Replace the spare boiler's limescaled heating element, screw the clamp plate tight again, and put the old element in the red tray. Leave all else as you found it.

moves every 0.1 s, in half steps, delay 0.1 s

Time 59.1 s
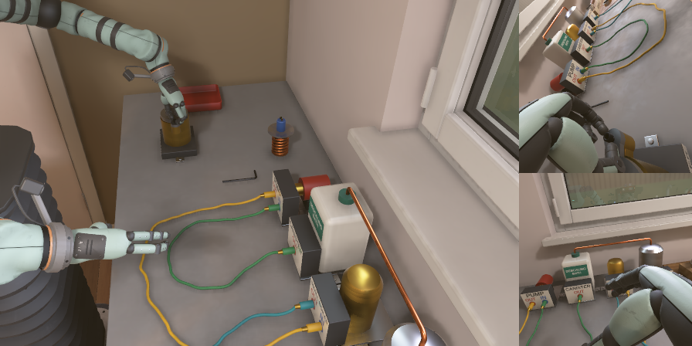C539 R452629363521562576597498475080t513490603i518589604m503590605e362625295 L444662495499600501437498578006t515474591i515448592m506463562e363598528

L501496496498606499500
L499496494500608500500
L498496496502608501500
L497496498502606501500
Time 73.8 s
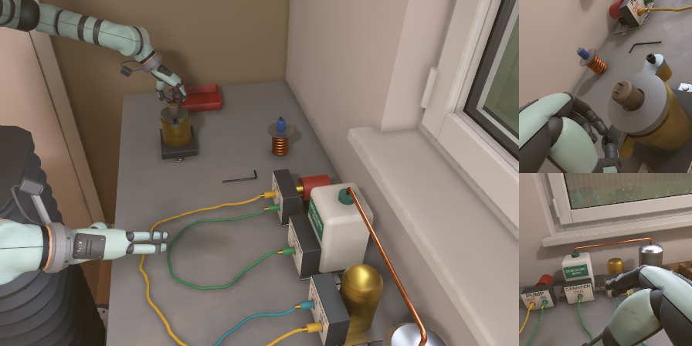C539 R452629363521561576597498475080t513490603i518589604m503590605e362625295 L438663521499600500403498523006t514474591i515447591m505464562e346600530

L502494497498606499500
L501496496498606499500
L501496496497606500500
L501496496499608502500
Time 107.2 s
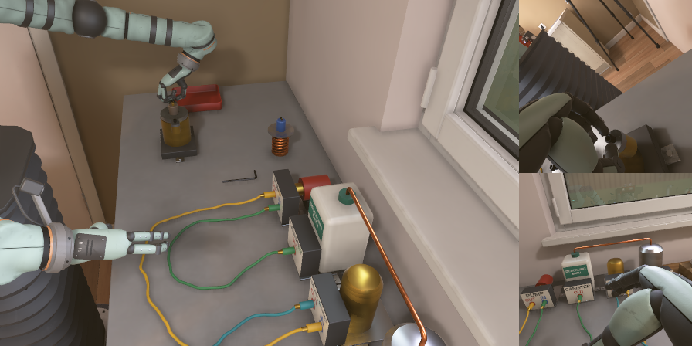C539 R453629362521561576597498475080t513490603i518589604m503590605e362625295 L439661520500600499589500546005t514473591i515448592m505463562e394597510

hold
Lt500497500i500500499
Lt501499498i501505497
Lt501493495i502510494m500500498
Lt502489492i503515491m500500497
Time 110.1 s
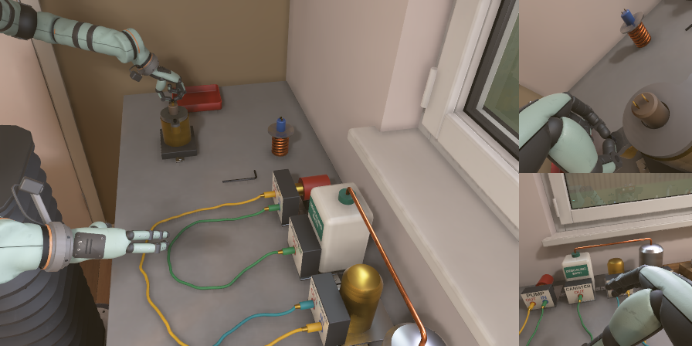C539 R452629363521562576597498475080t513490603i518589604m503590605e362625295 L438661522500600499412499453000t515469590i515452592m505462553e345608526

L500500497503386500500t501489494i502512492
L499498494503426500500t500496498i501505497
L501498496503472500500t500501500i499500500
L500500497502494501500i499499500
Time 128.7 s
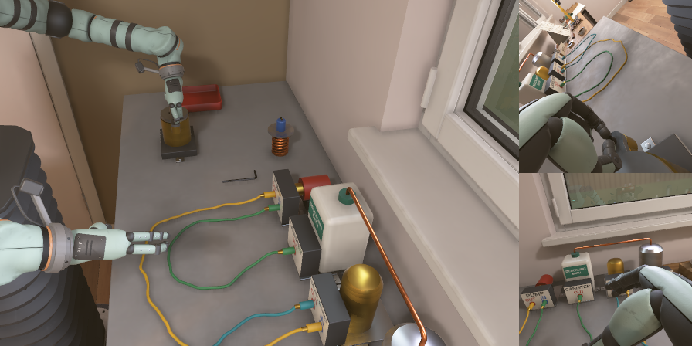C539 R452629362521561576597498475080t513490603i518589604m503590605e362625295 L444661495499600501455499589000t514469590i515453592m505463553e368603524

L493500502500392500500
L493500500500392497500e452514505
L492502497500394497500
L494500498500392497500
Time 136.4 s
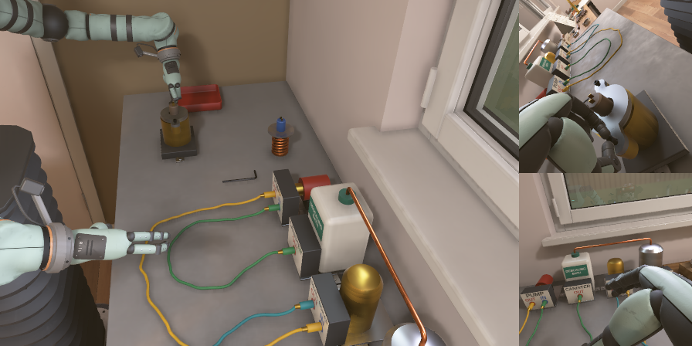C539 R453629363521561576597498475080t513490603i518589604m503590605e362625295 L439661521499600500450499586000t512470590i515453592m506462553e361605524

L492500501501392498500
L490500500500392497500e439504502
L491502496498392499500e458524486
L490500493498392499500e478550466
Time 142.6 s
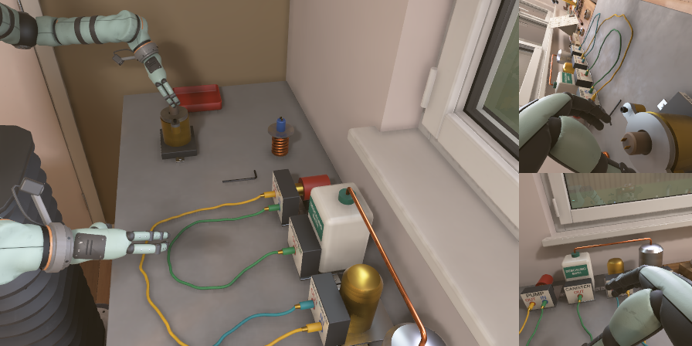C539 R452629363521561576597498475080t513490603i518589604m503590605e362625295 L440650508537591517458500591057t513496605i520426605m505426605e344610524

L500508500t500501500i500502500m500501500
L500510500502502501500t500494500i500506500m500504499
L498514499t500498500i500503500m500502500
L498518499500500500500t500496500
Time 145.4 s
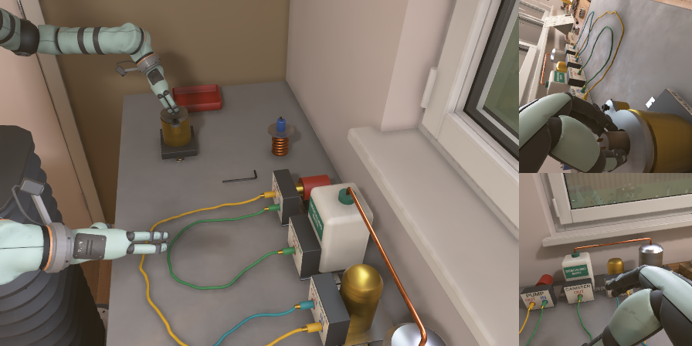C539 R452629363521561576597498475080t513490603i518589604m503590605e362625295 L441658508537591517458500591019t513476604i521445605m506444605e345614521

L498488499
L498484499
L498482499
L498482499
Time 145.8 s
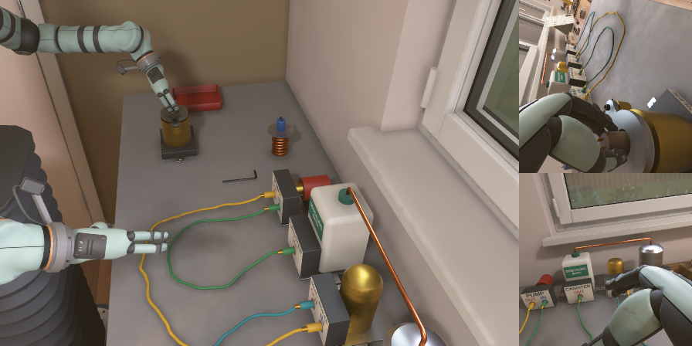C539 R453629363521562576597498475080t513490603i518589604m503590605e362625295 L441656508537591517458500591019t513476604i521445605m506444605e345613522

L497484498
hold
hold
hold
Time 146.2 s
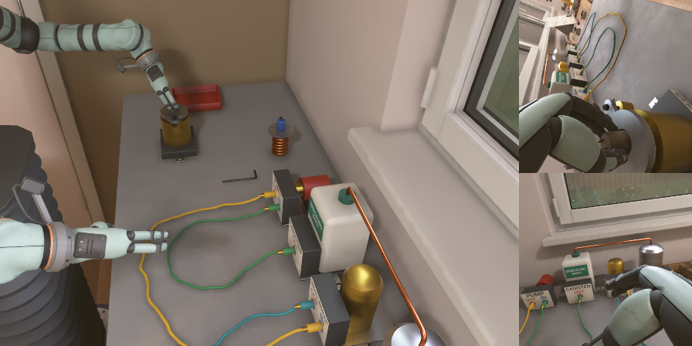C539 R453629363521562576597498475080t513490603i518589604m503590605e362625295 L440656508537591517458500591019t514477605i521445605m506445605e344613522

L498494496
L500498497
L498500499501500498500
L498500499
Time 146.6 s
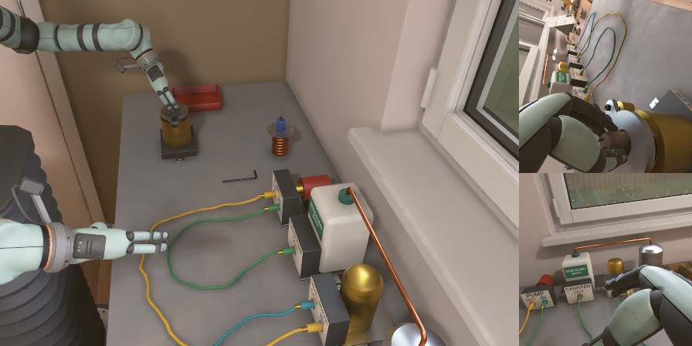C539 R452629363521561576597498475080t513490603i518589604m503590605e362625295 L441655508537591517458500591019t514476605i521445605m506444605e345613522

L497500498
L498498496
L498496496
hold
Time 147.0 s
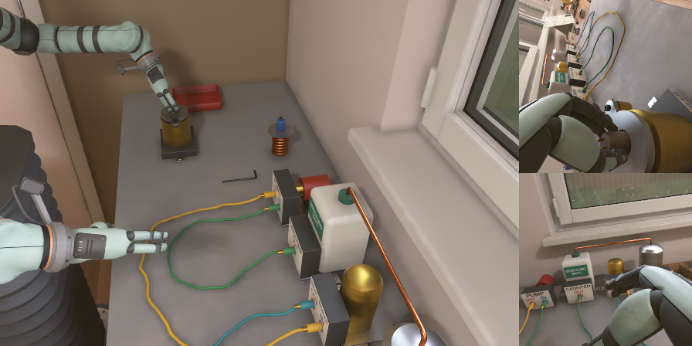C539 R452629363521562576597498475080t513490603i518589604m503590605e362625295 L441657508538591518458500591019t514476605i521445605m506444605e344613522

hold
L498498499
L498500499
L498502499
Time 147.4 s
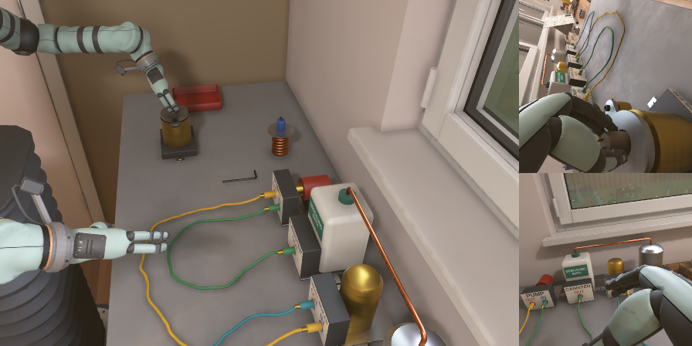C539 R452629363521562576597498475080t513490603i518589604m503590605e362625295 L441657508538591518458500591019t514476605i521445605m506444605e344614522

L500502497t501484495i498508498m499507498
L501502498t500494498i499503499m500503499
Lt500501500i500499500m500499500
Lt500501500i500499500m500499500
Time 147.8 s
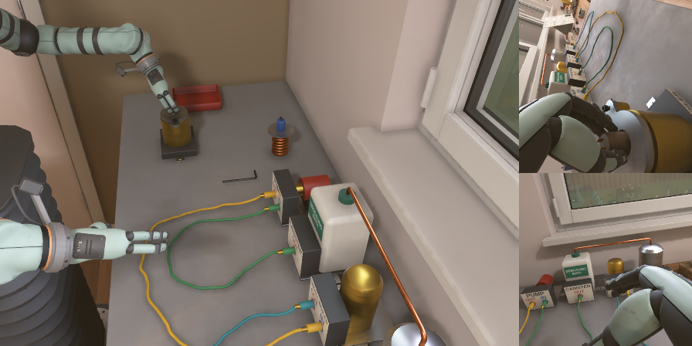C539 R452629363521561576597498475080t513490603i518589604m503590605e362625295 L441658508538591518458500591021t513478604i521445605m506444605e344614521

Lt500501500i500498500m500498500
Lt500501500i500497500m500497500
Lt500505500i500494500m500494500
Lt500506500m500496500
Lt499504500i499495500
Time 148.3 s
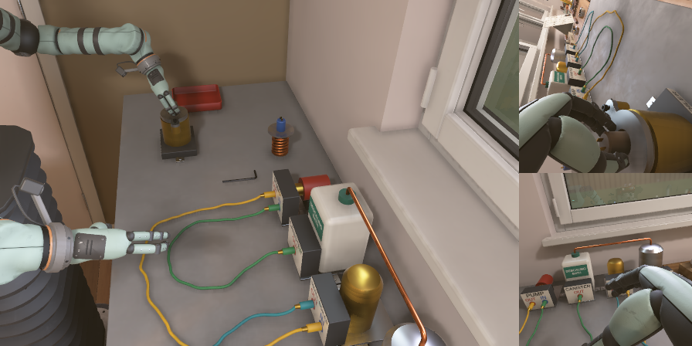C539 R452629363521561576597498475080t513490603i518589604m503590605e362625295 L441658508538591518458500591030t513482605i521440605m506439605e345614521

hold
hold
hold
L498474499t500502500i500499500m499497500
L497454498500502500500t500507500i500493500m499491500
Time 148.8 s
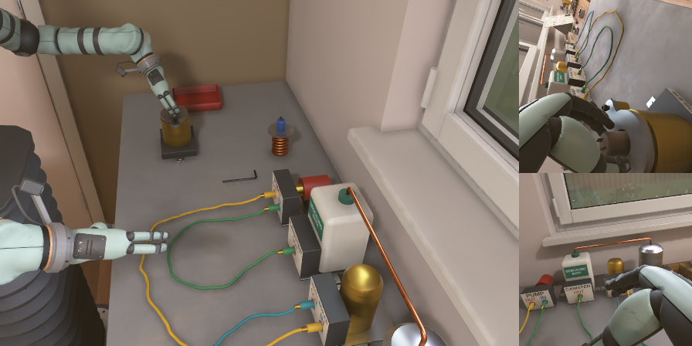C539 R452629363521561576597498475080t513490603i518589604m503590605e362625295 L441658508538591518458500591035t513484605i520436605m506438605e345614521

L499454494502520504500t500507500
L503464490505538511500m500495500
L503478485505554516500
L505490484506562519500
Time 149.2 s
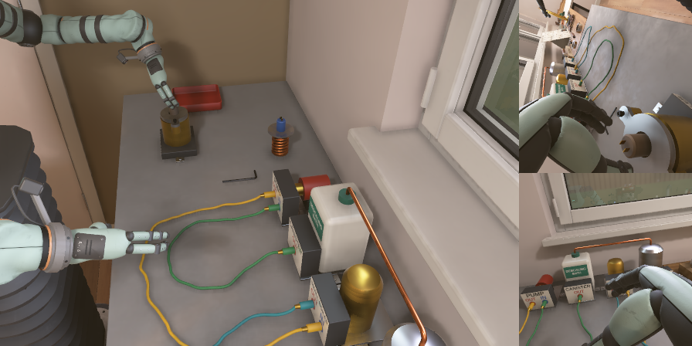C539 R452629363521561576597498475080t513490603i518589604m503590605e362625295 L441650506537592514472497596048t513491605i520430605m505430605e349608525

L506494482507566520500
L504496481509566519500
L504496481509566519500
L505494479507566520500
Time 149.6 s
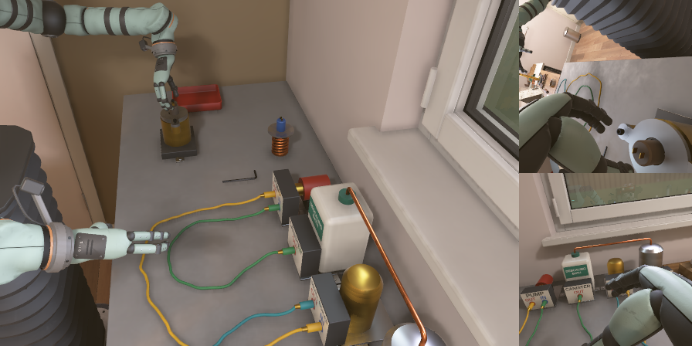C539 R453629363521562576597498475080t513490603i518589604m503590605e362625295 L442649502527596503522491597049t513491605i520430605m505430605e366602525

L505494479507566520500
L505496479509566519500
L504498481509566519500
L504496481507564518500
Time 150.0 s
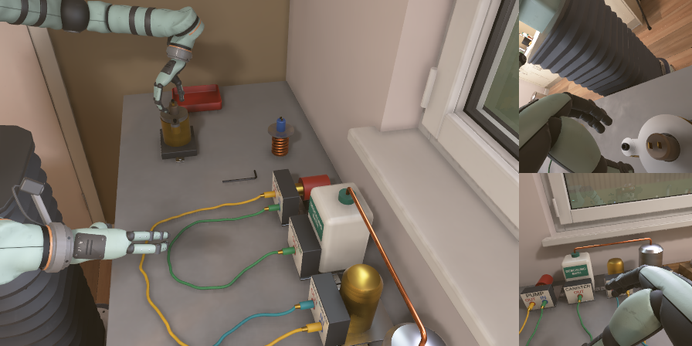C539 R453629363521562576597498475080t513490603i518589604m503590605e362625295 L443649498513599498567493574049t513491605i520430605m505430605e384597519

L503496482507552515500
L501496488505536511500
L499496494504520505500
hold
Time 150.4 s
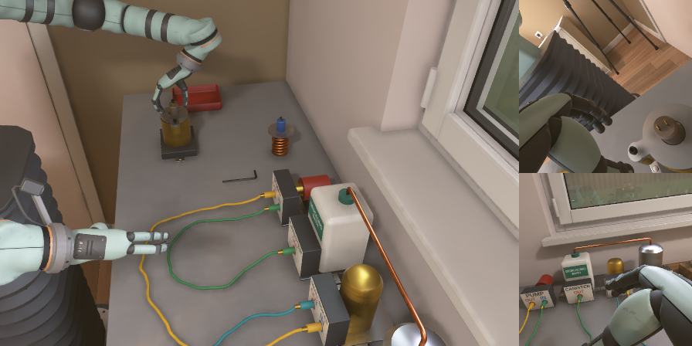C539 R453629362521561576597498475080t513490603i518589604m503590605e362625295 L444649494501600499591499542049t513491605i520430605m505430605e396592511

hold
L497498500
hold
hold
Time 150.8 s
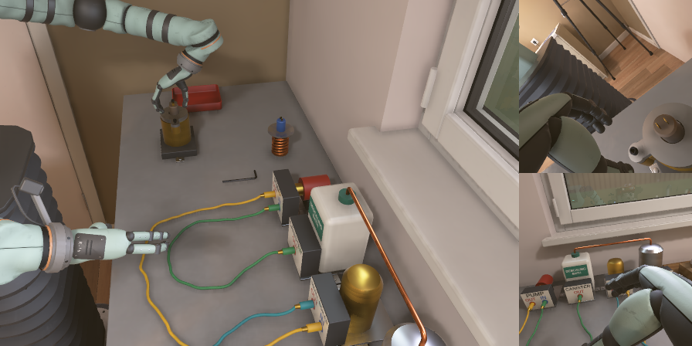C539 R452629362521561576597498475080t513490603i518589604m503590605e362625295 L444649494500600500592500539049t513491605i520430605m505430605e396592510

L498498499
L497498498
hold
L497498500
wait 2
Lt500501500i500499500
Lt500505500i498494501m499509498
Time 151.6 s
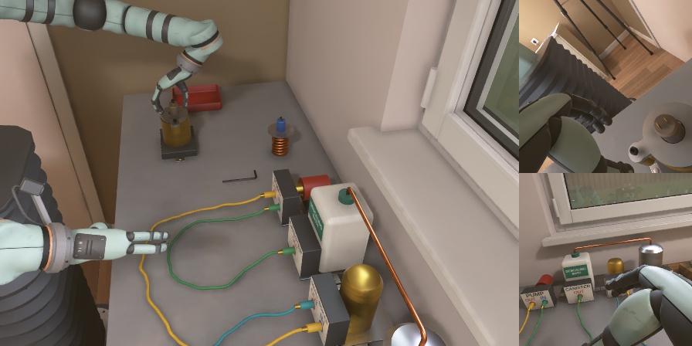C539 R452629362521561576597498475080t513490603i518589604m503590605e362625295 L444649494500600500592500539049t513491605i520430605m505430605e396592510

Lt500511500i496488500m499525484
Lt500516499i495487499m500531468
Lt500514498i495489498m501522465
Li496493498
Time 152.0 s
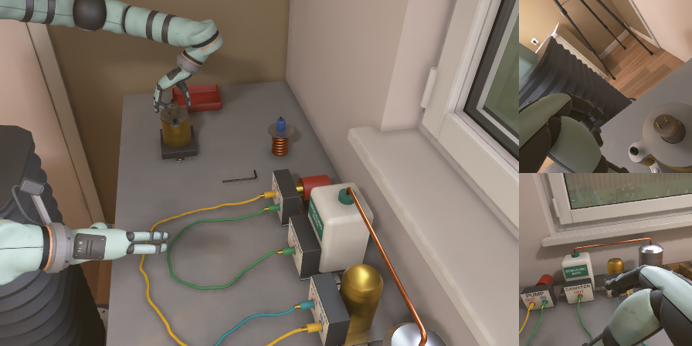C539 R452629362521561576597498475080t513490603i518589604m503590605e362625295 L444649494500600500592499539055t512505604i515416605m504459581e396592510

Li498496499
Lm500501495
Lt500501500m500500496
hold
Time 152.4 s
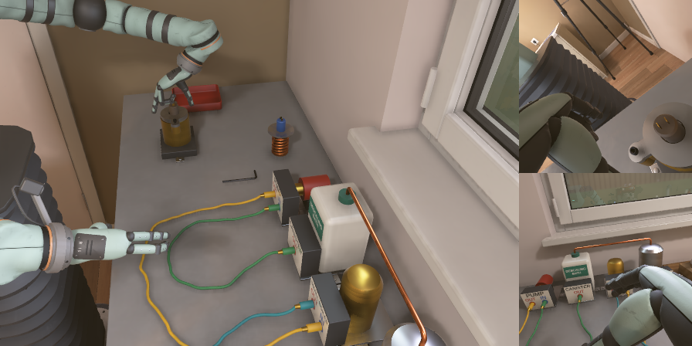C539 R452629362521561576597498475080t513490603i518589604m503590605e362625295 L444649494500600500592499539061t512510603i513411604m505464564e396592510

hold
L497502500t500491500i500505502
L497506500t500486496i500510499e505498496
L498508499t500484489i500511496e508496496
L500506500500500500500t500488488i500511489e506498495
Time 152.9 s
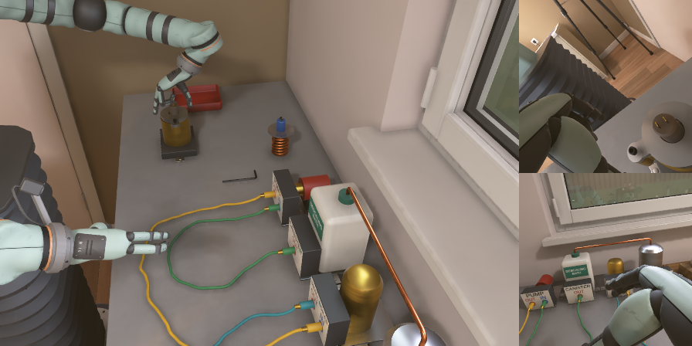C539 R452629362521561576597498475080t513490603i518589604m503590605e362625295 L444650494500600500592500539050t513502603i513417605m505463562e396592510

L500508500t500489491i500511488
L498508499t501489496i501510492
L497508500t501491498i501510496
L497506500t502489499i501509499
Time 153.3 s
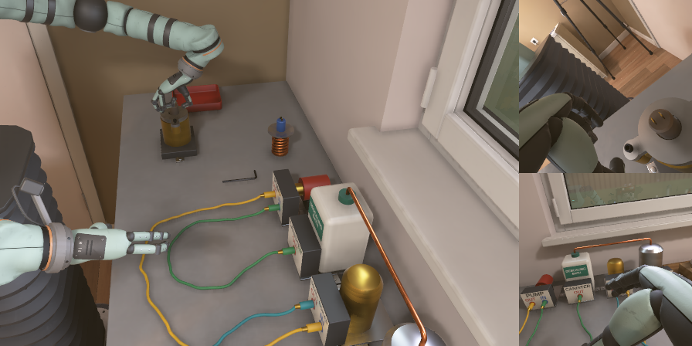C539 R453629362521561576597498475080t513490603i518589604m503590605e362625295 L444652494500600500592500539026t513486591i513432593m505463562e397593509

L497506500t501491500i501511500
L499508502t500502499i500502499
L500508500t499508500i500501500
L498508499t500502500i501504500
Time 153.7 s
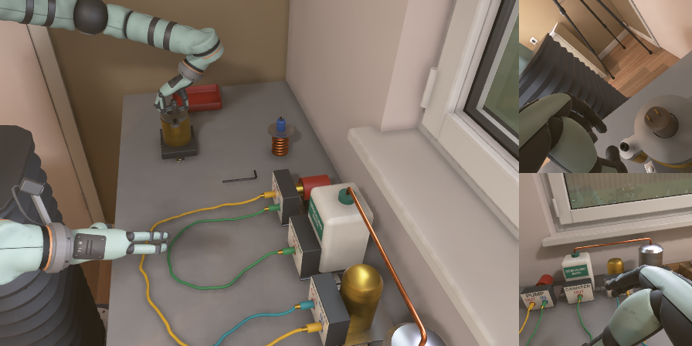C539 R452629362521561576597498475080t513490603i518589604m503590605e362625295 L444655494500600500592500539012t514477591i514443592m505463562e397594508

L498508499
L497508500
L497508500t501496500i500501500
L498510499t500496500
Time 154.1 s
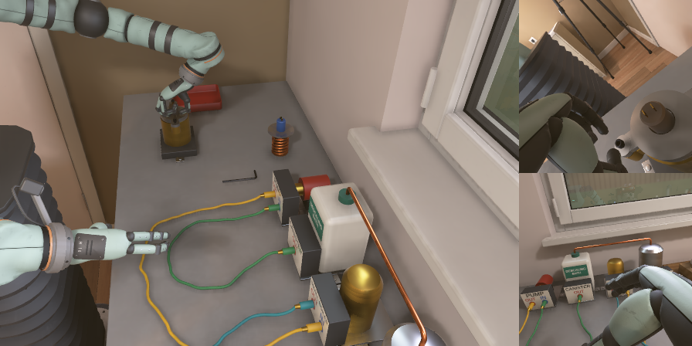C539 R453629362521561576597498475080t513490603i518589604m503590605e362625295 L444657494500600500592500539012t514480591i515447592m505463562e397596507

L498516499t500496500
L497518500500502500500t500497498i500504498m500500499
L497510500t500499500i499500500m499500500
L498502499500500500500t500499499i500502499m499500500
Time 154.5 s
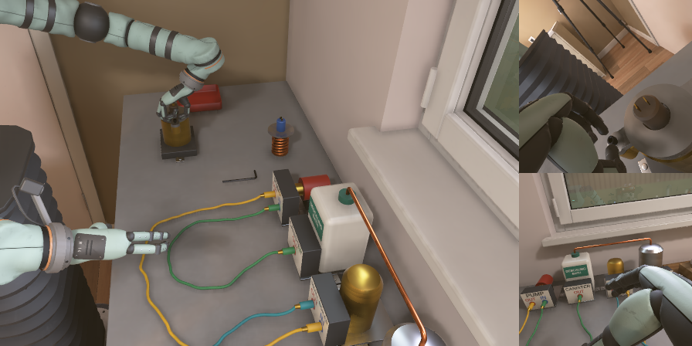C539 R452629362521561576597498475080t513490603i518589604m503590605e362625295 L444660494500600500592500539008t514476591i515447592m505463562e398598505

Lt500500501i500498501m500500501
hold
L497496500
hold
hold
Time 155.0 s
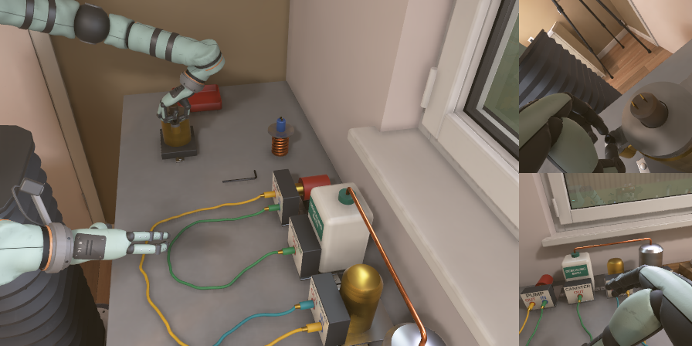C539 R452629362521561576597498475080t513490603i518589604m503590605e362625295 L444661494500600500592500539007t514475591i515447592m505463563e398598505

hold
Lt500495500i500505500
hold
Li500505500
Lt500497500i501505500
Lt500500499i500503499
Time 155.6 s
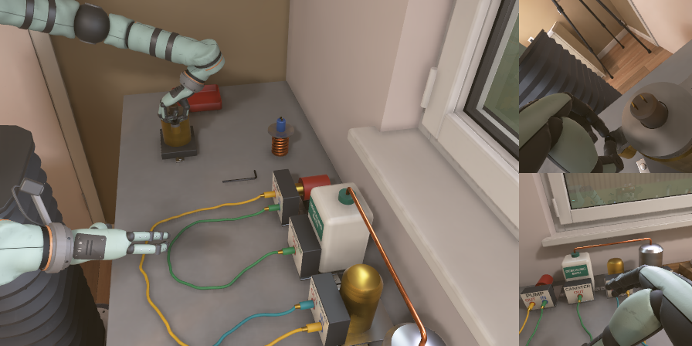C539 R452629362521561576597498475080t513490603i518589604m503590605e362625295 L444661494500600500592500539000t514470591i515451592m505463563e398598505

Lt501494496i501508495m500500498
L498498499t502489492i503512491m500500497
Lt502488492i503513491
Lt502486492i503515491m500500497
hold
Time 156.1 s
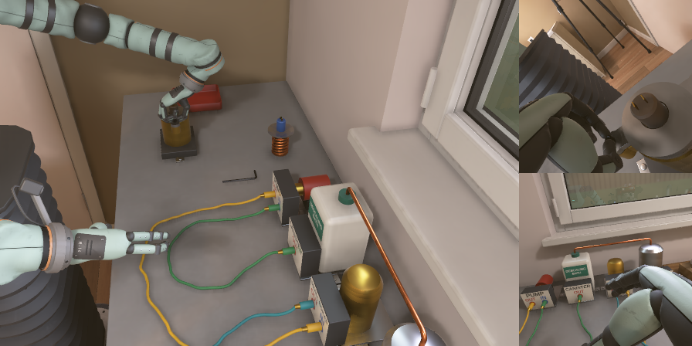C539 R452629362521561576597498475080t513490603i518589604m503590605e362625295 L444661494500600500592500539000t515470590i515452591m505463560e398598505

Lm500500497
hold
hold
L499498502500450500500m500500497
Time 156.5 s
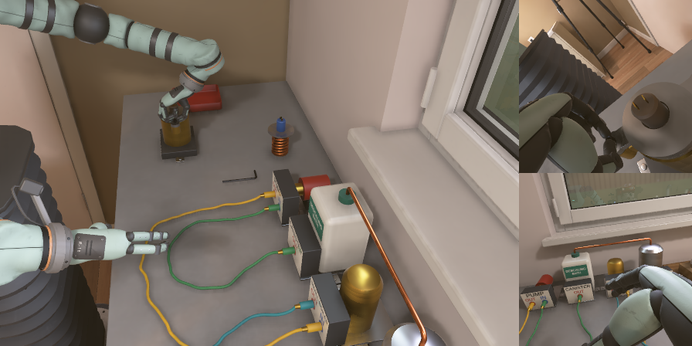C539 R452629362521561576597498475080t513490603i518589604m503590605e362625295 L444661494500600500592500539000t515470590i516453592m505463557e398598505

L499498502500400500500
L500498503500384500500
L499498504500382500500m500499498
L498498503501382498500
